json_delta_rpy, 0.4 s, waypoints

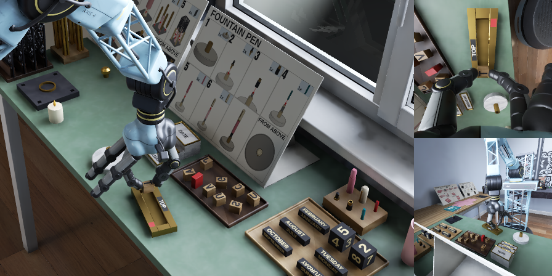R 714 43 60, -4 1 -100, -95 32 4, 21, tips 0 -23 176, 30 125 156, 0 22 178, -30 125 156. Camera 65 -954 1113, 50 61 -62, 79 -61 4

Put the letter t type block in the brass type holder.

{"arm": {"position": {"x": -0.2, "y": 0.8, "z": -12.5}, "rotation": {"roll": 0.0, "pitch": -0.1, "yaw": 0.0}, "grip": 0.04, "thumb": {"thumb_x": 0.0, "thumb_y": 6.3, "thumb_z": -1.7}, "index": {"index_x": 0.0, "index_y": 0.3, "index_z": 0.5}, "middle": {"middle_x": 0.0, "middle_y": -11.8, "middle_z": -3.8}, "ring": {"ring_x": 0.0, "ring_y": 0.3, "ring_z": 0.5}}}
